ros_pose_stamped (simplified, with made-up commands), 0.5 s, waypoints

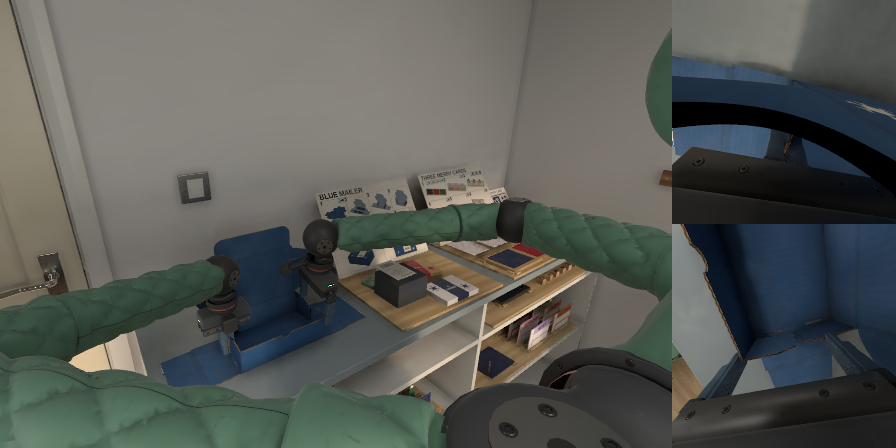R 777 121 75, 18 3 -98, 97 18 18, 110. L 783 351 15, 7 1 -100, 18 -98 0, 3. Base. Camera 5 413 604, 85 -39 -34, -42 -91 -1
right_pose: {position: {x: 0.7769, y: 0.1205, z: 0.0750}, orientation: {x: 0.636, y: 0.766, z: 0.069, w: 0.057}}
right_gripper: {position: 0.1097}
left_pose: {position: {x: 0.7834, y: 0.3514, z: 0.0154}, orientation: {x: -0.995, y: -0.092, z: -0.036, w: 0.002}}
left_gripper: {position: 0.0026}
base: {forward: 0.0000, left: 0.0000, turn_left: 0.000}

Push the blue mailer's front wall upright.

right_pose: {position: {x: 0.7852, y: 0.1211, z: 0.0603}, orientation: {x: 0.637, y: 0.767, z: 0.057, w: 0.046}}
right_gripper: {position: 0.1095}
left_pose: {position: {x: 0.7815, y: 0.3513, z: 0.0036}, orientation: {x: -0.995, y: -0.092, z: -0.035, w: 0.001}}
left_gripper: {position: 0.0000}
